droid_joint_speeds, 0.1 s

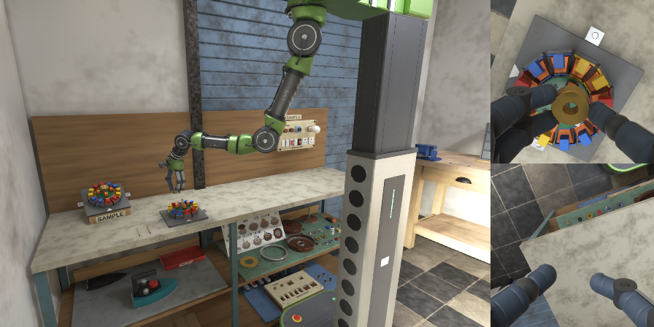R joints 43 -7 138 -35 -106 -137, 268 -477 319, 0 0 -100, 24 97 0, 66, tips 0 -21 146, 12 104 128, -12 21 147. L joints 50 14 80 13 -59 145, 433 634 136, -9 11 -99, 93 37 -5, 22, tips 0 20 145, 12 -20 146, -12 -18 146. Torso joints 801. Base. Camera -700 905 519, 85 -48 -23, -49 -87 -1

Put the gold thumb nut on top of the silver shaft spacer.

[0.00, 0.00, 0.00, 0.00, 0.00, 0.00, 0.48, 0.000, 0.000, 0.000, 0.000, 0.000, 0.000, 0.000, 0.000, 0.000, -0.02, -0.11, -0.03, -0.05, 0.16, 0.36, 0.94, 0.000, 0.000, 0.000, 0.000, 0.000, 0.000, 0.000, 0.000, 0.000, 0.000, 0.000, 0.000, 0.00]
